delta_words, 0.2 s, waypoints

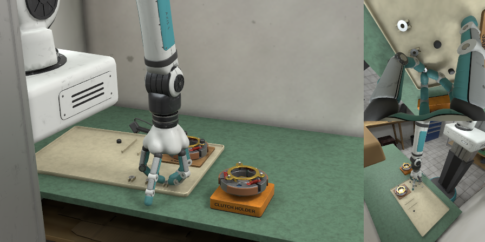R -50 657 1277, -1 100 0, 100 1 -6, 10, tips 0 -12 132, 102 -33 138, 8 11 133, -7 10 132, -102 -33 138. Base. Camera 667, -1 37 93, 100 2 0

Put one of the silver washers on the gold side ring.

R right 1 away 2 tipaway 0 close 10t500503498i496501503m499498498r502497497l504501503 B500500500
